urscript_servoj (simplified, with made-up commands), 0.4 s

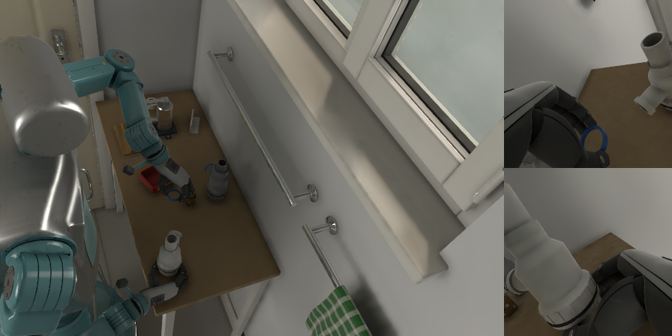R joints -20 19 -27 104 21 5 62, 337 -59 780, 35 88 -31, 93 -37 0, 51, tips 15 12 124, 21 78 125, 4 79 126. L joints 71 47 -86 138 36 -73 61, 377 96 923, 0 0 -100, -85 53 0, 33, tips 15 -22 124, 21 -70 126, 4 -70 125. Torso joints 314. Base. Camera 184 -605 1949, 34 56 -76, 93 -31 19
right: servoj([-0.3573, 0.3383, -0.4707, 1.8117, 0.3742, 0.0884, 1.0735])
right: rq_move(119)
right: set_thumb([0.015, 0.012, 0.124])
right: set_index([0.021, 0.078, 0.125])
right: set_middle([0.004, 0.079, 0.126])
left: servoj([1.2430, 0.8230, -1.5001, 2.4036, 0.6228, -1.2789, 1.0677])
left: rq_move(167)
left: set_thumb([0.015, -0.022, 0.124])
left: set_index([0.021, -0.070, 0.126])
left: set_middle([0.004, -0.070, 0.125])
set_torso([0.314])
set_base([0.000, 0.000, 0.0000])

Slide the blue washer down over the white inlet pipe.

right: servoj([-0.3546, 0.3392, -0.4736, 1.8051, 0.3745, 0.0945, 1.0741])
right: rq_move(158)
right: set_thumb([0.017, 0.053, 0.112])
right: set_index([0.020, 0.052, 0.119])
right: set_middle([0.004, 0.066, 0.123])
left: servoj([1.2825, 0.3500, -1.4846, 2.3355, 0.5921, -1.7389, 1.4293])
left: rq_move(206)
left: set_thumb([0.016, -0.037, 0.121])
left: set_index([0.020, -0.061, 0.123])
left: set_middle([0.004, -0.065, 0.124])
set_torso([0.315])
